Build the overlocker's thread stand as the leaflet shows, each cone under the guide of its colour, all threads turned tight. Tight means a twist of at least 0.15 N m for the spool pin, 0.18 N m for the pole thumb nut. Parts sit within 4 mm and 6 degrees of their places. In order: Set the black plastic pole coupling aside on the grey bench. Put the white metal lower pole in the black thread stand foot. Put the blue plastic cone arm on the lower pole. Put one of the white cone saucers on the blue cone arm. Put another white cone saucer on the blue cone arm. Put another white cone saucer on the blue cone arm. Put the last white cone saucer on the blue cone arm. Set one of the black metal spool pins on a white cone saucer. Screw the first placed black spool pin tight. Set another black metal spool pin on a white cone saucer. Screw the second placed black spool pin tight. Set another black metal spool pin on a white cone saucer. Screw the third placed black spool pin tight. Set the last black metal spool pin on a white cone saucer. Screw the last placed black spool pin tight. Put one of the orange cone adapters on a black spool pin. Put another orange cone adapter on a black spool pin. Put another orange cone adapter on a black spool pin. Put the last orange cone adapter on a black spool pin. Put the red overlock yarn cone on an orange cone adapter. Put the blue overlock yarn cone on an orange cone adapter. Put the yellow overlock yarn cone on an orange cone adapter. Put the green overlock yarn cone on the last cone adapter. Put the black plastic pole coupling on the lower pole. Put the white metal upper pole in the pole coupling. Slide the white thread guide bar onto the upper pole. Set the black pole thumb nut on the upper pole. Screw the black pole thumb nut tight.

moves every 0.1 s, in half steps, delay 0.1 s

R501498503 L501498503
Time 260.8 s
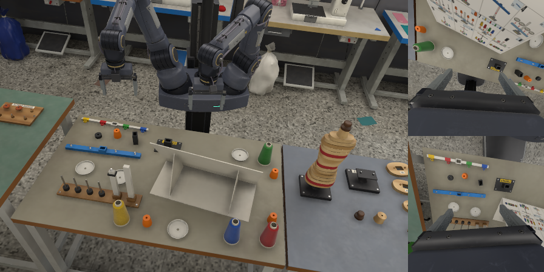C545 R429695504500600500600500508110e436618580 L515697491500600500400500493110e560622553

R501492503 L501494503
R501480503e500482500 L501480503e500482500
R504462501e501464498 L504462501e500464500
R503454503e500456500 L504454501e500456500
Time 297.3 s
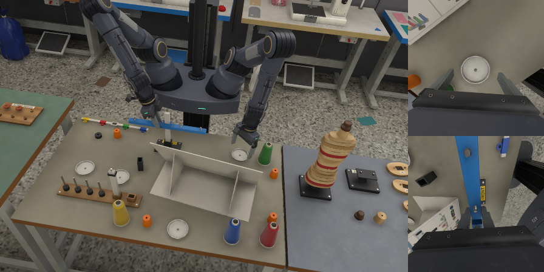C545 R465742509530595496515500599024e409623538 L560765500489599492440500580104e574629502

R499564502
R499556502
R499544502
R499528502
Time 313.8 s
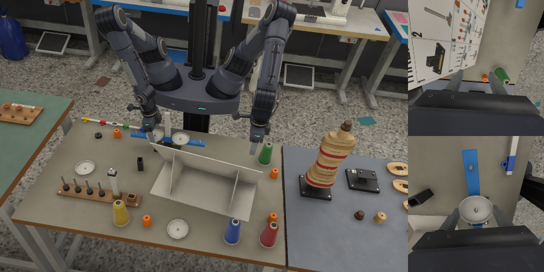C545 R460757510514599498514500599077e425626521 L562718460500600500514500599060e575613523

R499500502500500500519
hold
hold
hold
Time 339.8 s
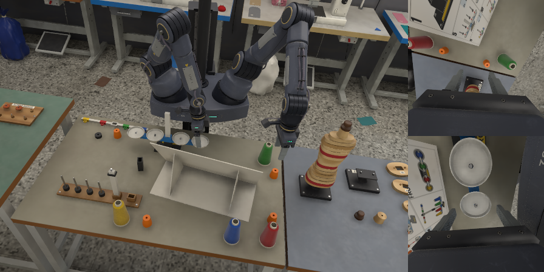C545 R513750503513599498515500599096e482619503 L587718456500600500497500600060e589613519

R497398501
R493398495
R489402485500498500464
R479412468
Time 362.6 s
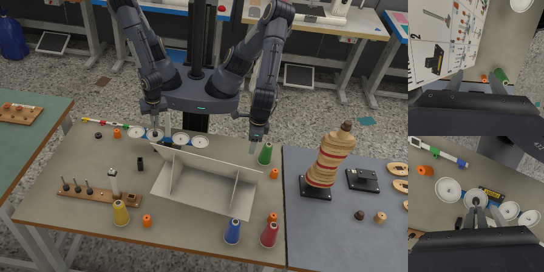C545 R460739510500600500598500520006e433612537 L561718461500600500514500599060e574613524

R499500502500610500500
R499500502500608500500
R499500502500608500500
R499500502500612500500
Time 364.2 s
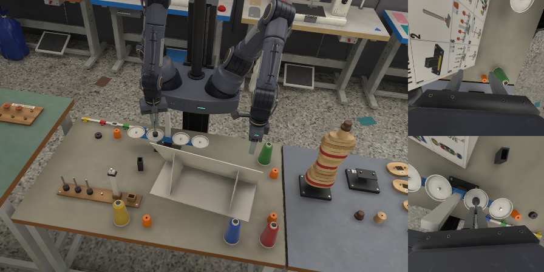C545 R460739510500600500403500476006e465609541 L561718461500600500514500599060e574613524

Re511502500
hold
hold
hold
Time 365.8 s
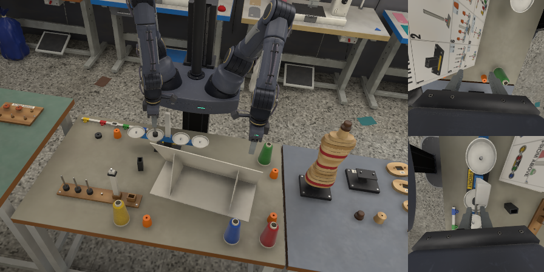C545 R460739510500600500517500401019e452609539 L561718461500600500514500599060e574613524

R499498502500392500500
R499500502500394500500
R499500502500392500500
R499498502500390500500
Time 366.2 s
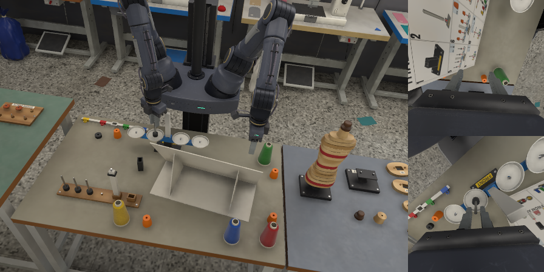C545 R460739510500600500584500446019e444610538 L561718461500600500514500599060e574613524

R499498502500392500500
R499498502500392500500
R499500502500392500500
R499500502500392500500
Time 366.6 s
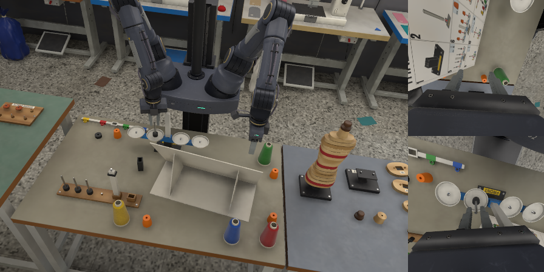C545 R460739510500600500596500527019e436611537 L561718461500600500514500599060e574613524

R499500504500392500500
R499498502500392500500
R499498502500392500500
R501500503500390500500
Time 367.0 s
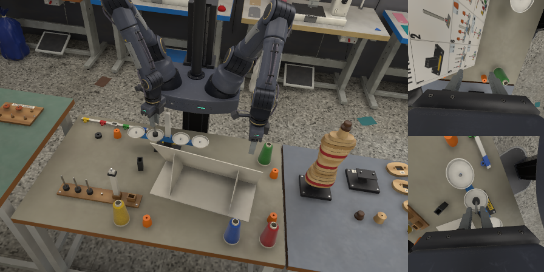C545 R460739510500600500545500589019e428614536 L561718461500600500514500599060e574613524

R501500503500392500500e465518495
R499498502500392500500
R499498502500390500500
R499498502500390500500
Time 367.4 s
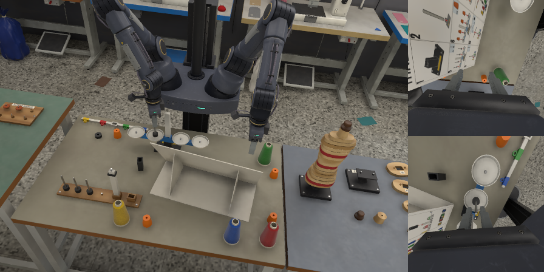C545 R460739510500600500465500594019e421617535 L561718461500600500514500599060e574613524

R499500502500390500500
R499500502498390499500
R499500502500390500500
R501498503500394500500
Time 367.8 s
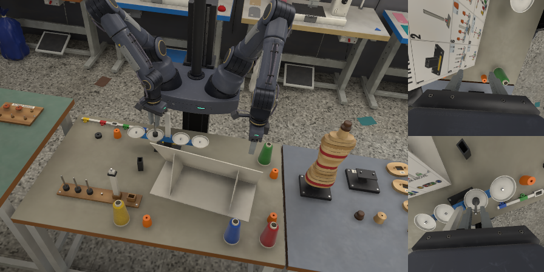C545 R460739510500600500407500537019e416621534 L561718461500600500514500599060e574613524

R501498503500412500500
R499500502500434500500
R499500502500464500500
hold
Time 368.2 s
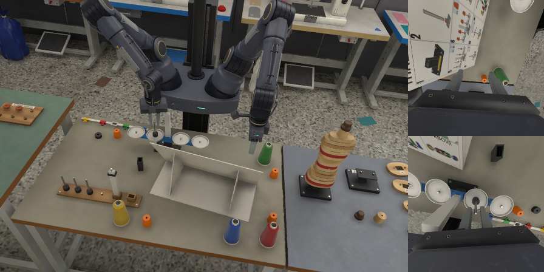C545 R460739510500600500402500478019e412624534 L561718461500600500514500599060e574613524

hold
R501498503500502500481
hold
hold
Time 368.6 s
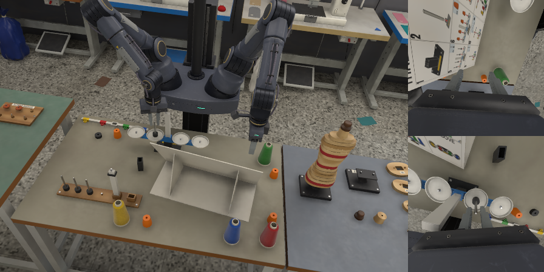C545 R460739510500600500403500477019e411624533 L561718461500600500514500599060e574613524

hold
hold
hold
R500500500498504499500
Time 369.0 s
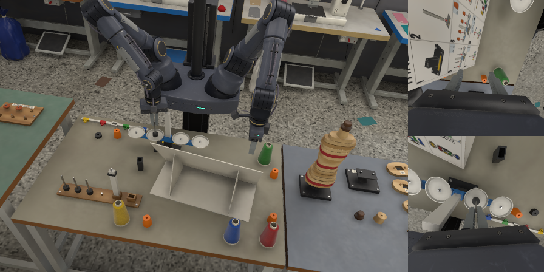C545 R460739510500600500403500477006e411624533 L561718461500600500514500599060e574613524

R500500500498522499500
R499500502500548500500
R499500502500576500500
R499500502500598500500
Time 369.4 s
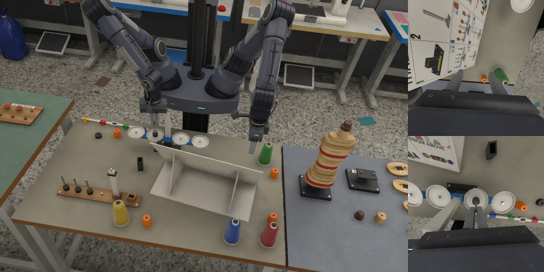C545 R460739510500600500400500503006e412623534 L561718461500600500514500599060e574613524

R499500502500608500500
R499500502500610500500
R501500503500608500500
R501500503500612500500
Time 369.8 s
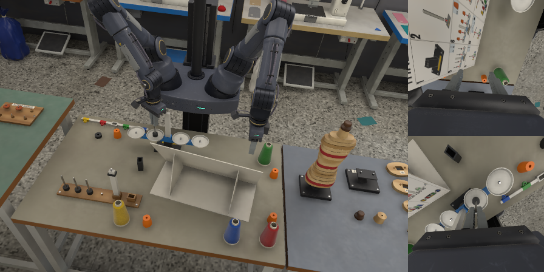C545 R460739510501600500433500574006e417619535 L561718461500600500514500599060e574613524

R499500502500610500500e522488500
R500500500500610500500
R499500502500610500500
R499500502500610500500
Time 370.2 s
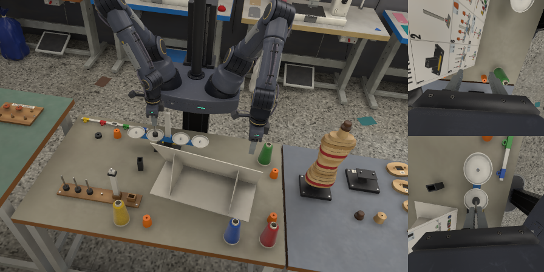C545 R460739510500600500511500599006e423616535 L561718461500600500514500599060e574613524

R499500502500608500500
R499498502500610500500
R501498503500610500500
R502500501500612500500
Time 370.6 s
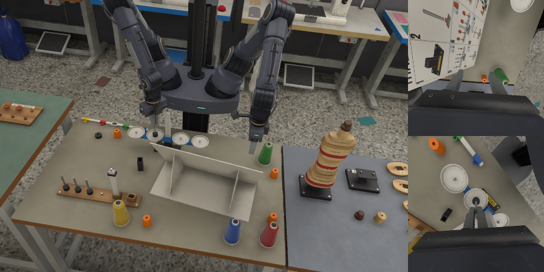C545 R460739510500600500580500560006e430613537 L561718461500600500514500599060e574613524

R500500500500610500500
R499500502500612500500
R499500502500608500500
R499500502500610500500
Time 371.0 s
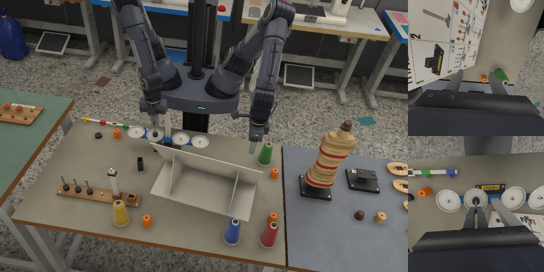C545 R460739510500600500598500480006e437611537 L561718461500600500514500599060e574613524

R499500502500610500500
R499500502500610500500
R499500502500610500500
R499500502500610500500e535498503
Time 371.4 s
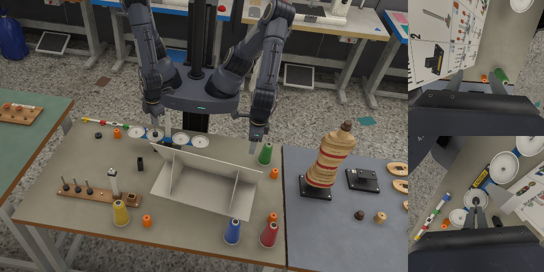C545 R460739510500600500551500414006e445609539 L561718461500600500514500599060e574613524

R499500502500610500500
R499500502499610502500
R499500502499608502500
R499500502500608500500
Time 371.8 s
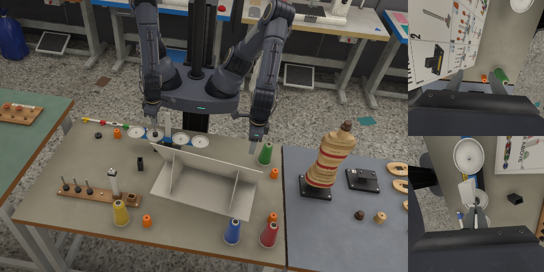C545 R460739510500600500470500405006e454609540 L561718461500600500514500599060e574613524

R499500502500608500500e536502502
R499500502500606500500
R499500502500588500500
R499500502499564502500
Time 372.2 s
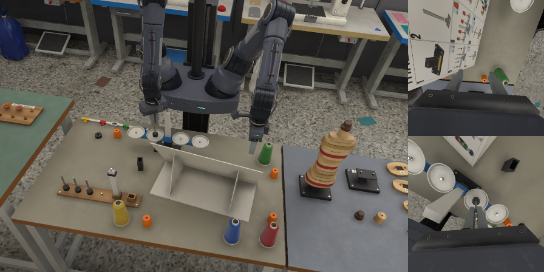C545 R460739510501600500411501455006e462609541 L561718461500600500514500599060e574613524

R499500502499546502500e538506502
R499500502500534500500e538508502
R499500502500524500500
R499500502500518500500e522506500
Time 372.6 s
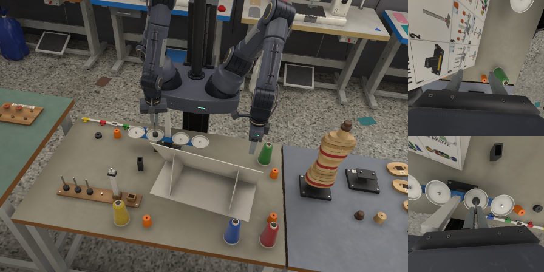C545 R460739510500600500401500487006e470610542 L561718461500600500514500599060e574613524

R499500502500512500500
R499500502500506500500
R499500502500504500500e511504500
hold
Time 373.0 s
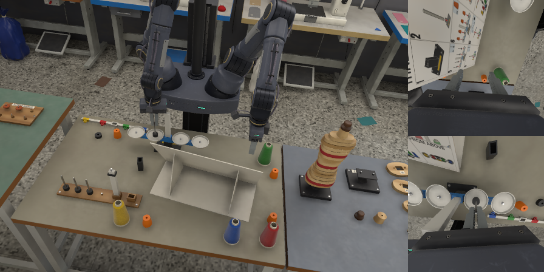C545 R460739510500600500400500495006e473610542 L561718461500600500514500599060e574613524

hold
hold
R499500502500500500532
hold
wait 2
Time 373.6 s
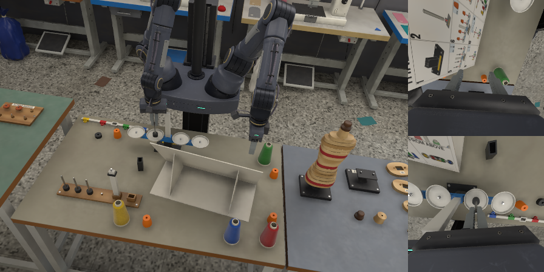C545 R460739510500600500400500496006e474611542 L561718461500600500514500599060e574613524

hold
hold
R499498502500486500500
R499498502500460500500
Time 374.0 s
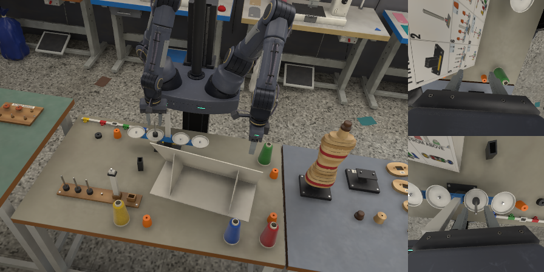C545 R460739510500600500400500496038e474611542 L561718461500600500514500599060e574613524

R499500502498432499500
R499500502498410499500
R497498501500394500500
R499498502500390500500
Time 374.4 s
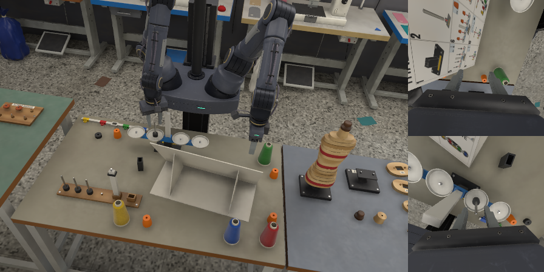C545 R460739510500600500413500450038e468610542 L561718461500600500514500599060e574613524

R499500502500390500500
R499500504500390500500
R499498502500390500500
R499498502500392500500
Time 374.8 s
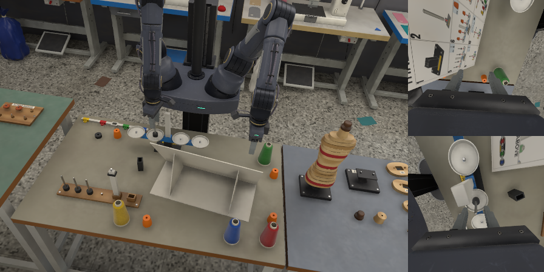C545 R460739510500600500479500402038e459609540 L561718461500600500514500599060e574613524

R499500502500390500500
R499500502500390500500
R499498502500390500500e452504491
R499498502500392500500
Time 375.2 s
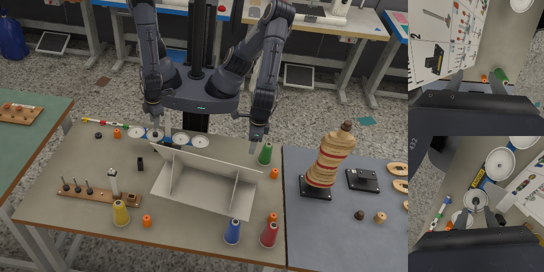C545 R460739510500600500559500419038e450609539 L561718461500600500514500599060e574613524

R499500502500390500500
R499500502500392500500
R499500502500390500500
R499498502500390500500
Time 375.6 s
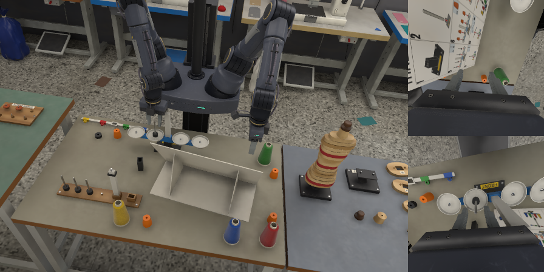C545 R460739510500600500599500488038e441610538 L561718461500600500514500599060e574613524

R499498502500392500500
R499500502500392500500
R499500502500392500500
R499500502500390500500
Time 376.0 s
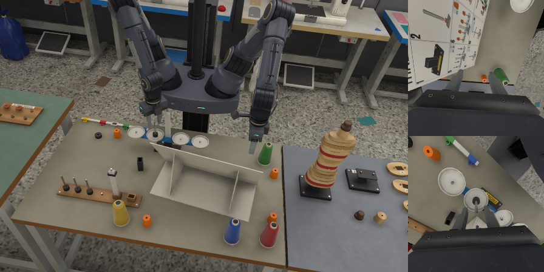C545 R460739510500600500576500565038e433612537 L561718461500600500514500599060e574613524

R501498503500402500500
R500498504500422500500
R499504502499448497500
R499512502499478493500
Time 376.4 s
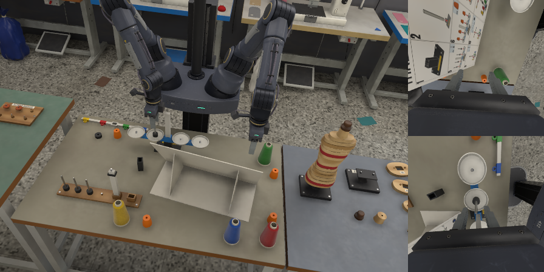C545 R460739510500600500512500599038e427615536 L561718461500600500514500599060e574613524

R499524502499496487500
R501540503499502480500
R501548503500504478500
R499548502500502485500
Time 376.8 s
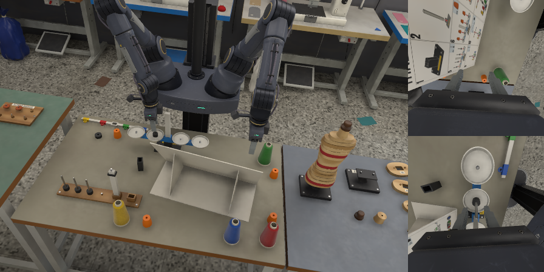C545 R460745510510600500502500600038e423619532 L561718461500600500514500599060e574613524

R499542502499502491500
R501532503
R501520503
R500508500
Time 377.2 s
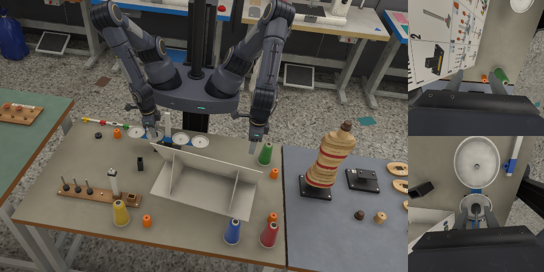C545 R460754510518598500504500600038e421625524 L561718461500600500514500599060e574613524

hold
hold
R499498502500500500462
hold
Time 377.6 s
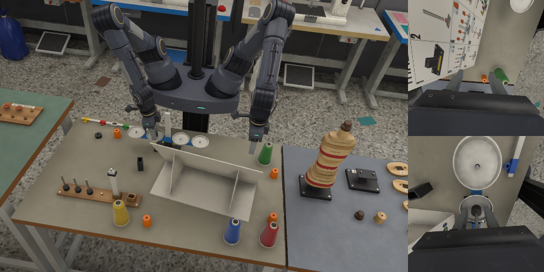C545 R460756510518598499504500600038e422626523 L561718461500600500514500599060e574613524

hold
hold
hold
hold
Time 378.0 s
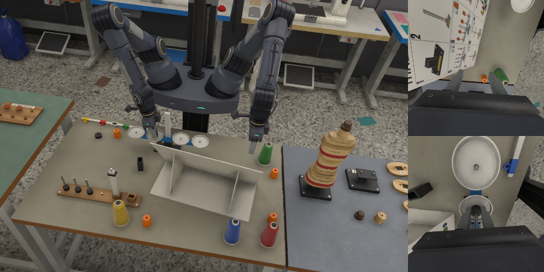C545 R460756510518598500504500600023e422626523 L561718461500600500514500599060e574613524

R501500503500504500500
R501500503500512500500
R499500502500516500500
R500500500500516500500
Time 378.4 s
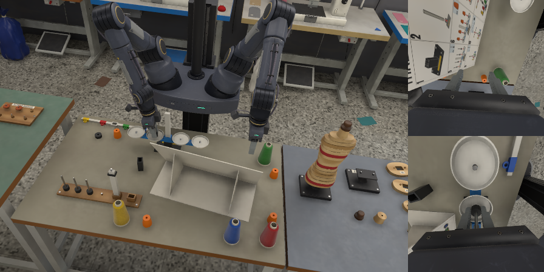C545 R460756510518598499509500600023e423625523 L561718461500600500514500599060e574613524

R500500500500514500500
hold
hold
hold
R500500500497506501500
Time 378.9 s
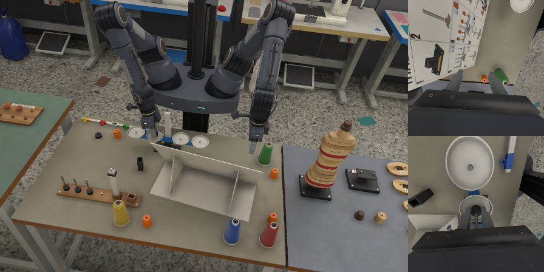C545 R460756510518598498517499599023e426624523 L561718461500600500514500599060e574613524

R500500500497512501500
hold
R500500500500504500500
hold
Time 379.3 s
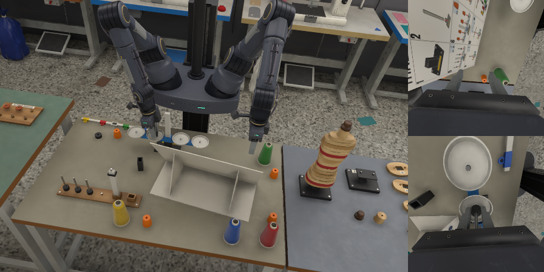C545 R460756510517598496521500598023e428623523 L561718461500600500514500599060e574613524

hold
R500500500500502500513
hold
hold
hold
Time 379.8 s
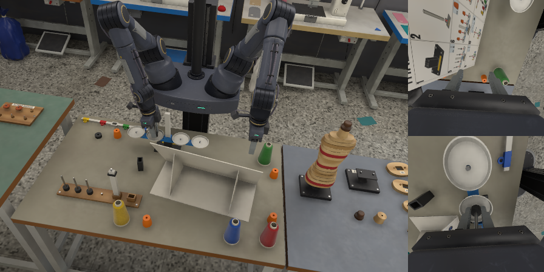C545 R460756510517598497522500598023e428624523 L561718461500600500514500599060e574613524

hold
hold
R499496502
R499484502
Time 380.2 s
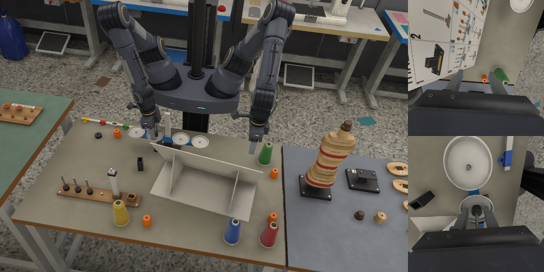C545 R460756510517598496522500598036e428624523 L561718461500600500514500599060e574613524

R499468502
R501440503
R501416503
R499402502
